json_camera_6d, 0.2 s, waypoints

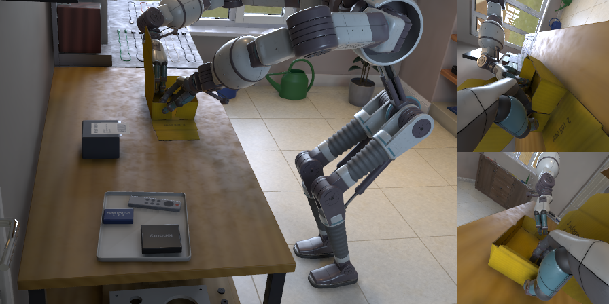R -264 -253 2138, -7 92 38, 23 39 -89, 42, tips 22 29 153, 30 91 154, 6 92 154. L -215 -154 1961, -71 64 31, 18 58 -79, 0, tips 21 -48 152, 29 -65 155, 6 -66 155. Base. Camera 1633, 9 -87 -48
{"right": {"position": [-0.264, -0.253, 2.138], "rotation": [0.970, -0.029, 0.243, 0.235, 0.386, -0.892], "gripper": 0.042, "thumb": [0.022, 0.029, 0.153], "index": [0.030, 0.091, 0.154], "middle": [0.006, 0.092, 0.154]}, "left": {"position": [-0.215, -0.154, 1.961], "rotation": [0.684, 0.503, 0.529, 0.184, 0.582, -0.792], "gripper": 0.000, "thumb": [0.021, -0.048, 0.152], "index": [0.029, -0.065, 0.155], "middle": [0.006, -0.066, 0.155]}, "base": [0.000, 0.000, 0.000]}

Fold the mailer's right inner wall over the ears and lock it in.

{"right": {"position": [-0.265, -0.249, 2.141], "rotation": [0.970, -0.033, 0.241, 0.233, 0.404, -0.885], "gripper": 0.028, "thumb": [0.022, 0.033, 0.152], "index": [0.030, 0.088, 0.155], "middle": [0.006, 0.089, 0.154]}, "left": {"position": [-0.216, -0.154, 1.961], "rotation": [0.687, 0.499, 0.529, 0.186, 0.582, -0.791], "gripper": 0.000, "thumb": [0.020, -0.048, 0.152], "index": [0.028, -0.065, 0.155], "middle": [0.006, -0.067, 0.155]}, "base": [0.000, 0.000, 0.001]}
